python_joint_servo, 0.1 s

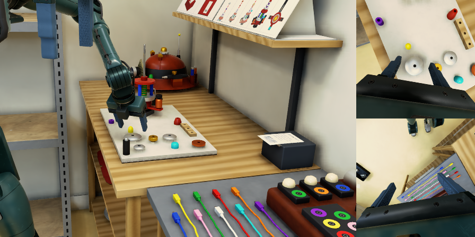R joints 116 46 -93 114 -67 97 -111, 381 -169 1176, 0 0 -100, 0 100 0, 110. L joints 34 77 -80 117 34 -81 -38, 286 454 822, 5 50 -86, 100 -10 0, 72. Torso joints 468. Base. Camera 659 -739 1273, -18 93 -32, 98 20 4
right.servo_j([2.020, 0.807, -1.625, 1.994, -1.176, 1.688, -1.940])
right.gripper.move(0.110)
left.servo_j([0.599, 1.345, -1.399, 2.045, 0.586, -1.407, -0.669])
left.gripper.move(0.072)
torso.move(0.468)
base.move(0.000, 0.000, 0.000)

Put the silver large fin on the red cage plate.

left.servo_j([0.588, 1.321, -1.404, 2.024, 0.571, -1.400, -0.659])
